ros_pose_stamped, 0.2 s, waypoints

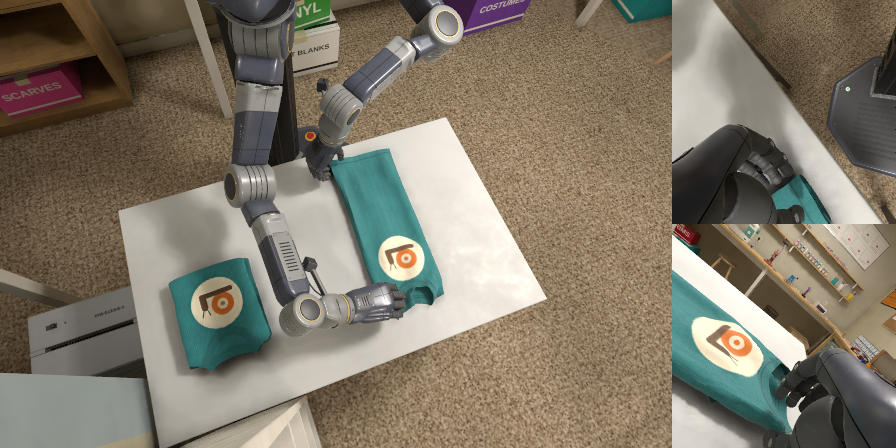R 512 -450 38, 30 25 -92, 62 68 38, 32, tips 15 24 124, 21 70 125, 4 70 125, -13 71 121, -28 72 109. L 232 -195 38, 30 35 -89, 60 65 46, 30, tips 15 -25 125, 21 -69 126, 4 -70 125, -13 -70 122, -28 -72 109. Base. Camera 478 -675 922, -16 35 -92, 87 50 4
right_pose: {position: {x: 0.5123, y: -0.4496, z: 0.0381}, orientation: {x: 0.360, y: 0.912, z: 0.173, w: 0.095}}
right_gripper: {position: 0.0317}
right_thumb: {thumb_x: 0.0150, thumb_y: 0.0237, thumb_z: 0.1245}
right_index: {index_x: 0.0211, index_y: 0.0703, index_z: 0.1252}
right_middle: {middle_x: 0.0040, middle_y: 0.0704, middle_z: 0.1254}
right_ring: {ring_x: -0.0126, ring_y: 0.0708, ring_z: 0.1214}
right_little: {little_x: -0.0280, little_y: 0.0724, little_z: 0.1091}
left_pose: {position: {x: 0.2322, y: -0.1947, z: 0.0377}, orientation: {x: 0.349, y: 0.906, z: 0.225, w: 0.079}}
left_gripper: {position: 0.0300}
left_thumb: {thumb_x: 0.0145, thumb_y: -0.0246, thumb_z: 0.1247}
left_index: {index_x: 0.0210, index_y: -0.0694, index_z: 0.1258}
left_middle: {middle_x: 0.0039, middle_y: -0.0697, middle_z: 0.1254}
left_ring: {ring_x: -0.0128, ring_y: -0.0705, ring_z: 0.1219}
left_little: {little_x: -0.0275, little_y: -0.0723, little_z: 0.1093}
base: {forward: 0.0000, left: 0.0000, turn_left: 0.000}

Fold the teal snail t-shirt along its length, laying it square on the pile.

right_pose: {position: {x: 0.5112, y: -0.4503, z: 0.0469}, orientation: {x: 0.361, y: 0.915, z: 0.160, w: 0.089}}
right_gripper: {position: 0.0363}
right_thumb: {thumb_x: 0.0150, thumb_y: 0.0204, thumb_z: 0.1245}
right_index: {index_x: 0.0211, index_y: 0.0733, index_z: 0.1252}
right_middle: {middle_x: 0.0040, middle_y: 0.0735, middle_z: 0.1254}
right_ring: {ring_x: -0.0126, ring_y: 0.0741, ring_z: 0.1214}
right_little: {little_x: -0.0280, little_y: 0.0757, little_z: 0.1091}
left_pose: {position: {x: 0.2322, y: -0.1959, z: 0.0465}, orientation: {x: 0.351, y: 0.909, z: 0.212, w: 0.074}}
left_gripper: {position: 0.0360}
left_thumb: {thumb_x: 0.0146, thumb_y: -0.0215, thumb_z: 0.1248}
left_index: {index_x: 0.0210, index_y: -0.0724, index_z: 0.1258}
left_middle: {middle_x: 0.0038, middle_y: -0.0727, middle_z: 0.1254}
left_ring: {ring_x: -0.0128, ring_y: -0.0730, ring_z: 0.1219}
left_little: {little_x: -0.0275, little_y: -0.0753, little_z: 0.1093}
